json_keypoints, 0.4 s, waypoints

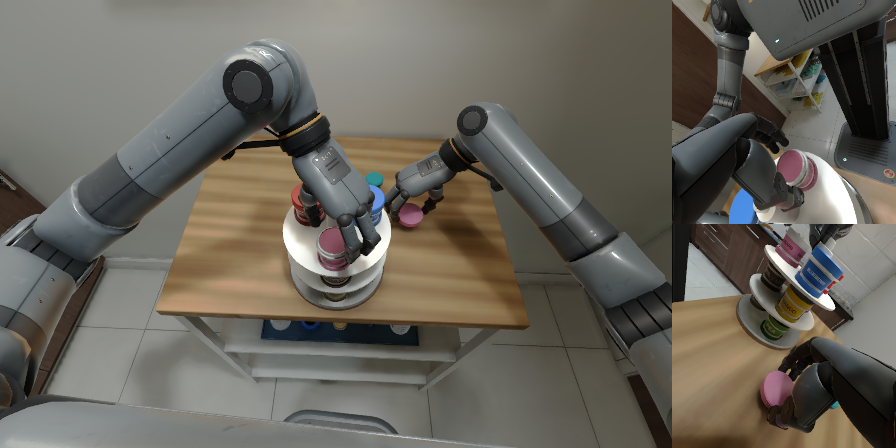R 553 -109 39, 1 2 -100, -25 97 1, 48, tips 16 14 123, 26 79 124, 6 78 124, -13 41 58. L 380 33 193, -1 -2 -100, 60 80 -2, 62, tips 17 -7 123, 27 -86 125, 6 -86 125, -13 -40 67. Base. Head 5 55. Camera 123 7 590, 57 5 -82, 9 -100 0
{"right": {"points": [551.6, -111.3, 159.3, 561.8, -142.0, 38.9, 545.0, -76.5, 39.7], "thumb": [15.8, 14.1, 123.3], "index": [26.5, 78.8, 124.4], "middle": [5.6, 77.6, 124.0], "ring": [-13.4, 41.5, 57.7]}, "left": {"points": [381.2, 35.3, 312.8, 405.1, 66.2, 192.1, 355.5, 0.8, 193.5], "thumb": [16.6, -7.4, 123.4], "index": [27.1, -86.0, 124.9], "middle": [5.6, -86.1, 124.9], "ring": [-13.1, -40.3, 66.8]}, "base": [0.0, 0.0, 0.000], "head": [0.095, 0.960]}

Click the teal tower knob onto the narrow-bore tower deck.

{"right": {"points": [500.6, -149.8, 232.5, 509.6, -173.3, 112.3, 495.0, -122.9, 112.8], "thumb": [19.3, 44.5, 116.2], "index": [25.5, 62.5, 121.5], "middle": [5.6, 63.4, 120.1], "ring": [-13.4, 42.1, 56.3]}, "left": {"points": [442.8, 21.4, 359.8, 457.7, 51.1, 239.0, 427.7, -14.3, 240.6], "thumb": [16.6, -13.5, 123.4], "index": [27.1, -82.0, 124.9], "middle": [5.6, -81.1, 124.9], "ring": [-13.2, -40.6, 66.1]}, "head": [0.092, 0.959]}
